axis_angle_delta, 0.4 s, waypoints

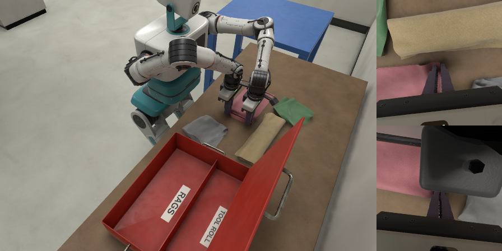R 363 -5 16, 0 6 -100, 0 -100 -6, 3. L 474 -4 16, 0 6 -100, 1 -100 -6, 10. Base. Camera 704 -803 904, -38 53 -76, 81 59 1

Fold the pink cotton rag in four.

right position: 0.0 -0.1 0.8; gripper: 0.6
left position: 0.0 -0.2 0.9; gripper: 0.5
base: 0.0 0.0 0.0
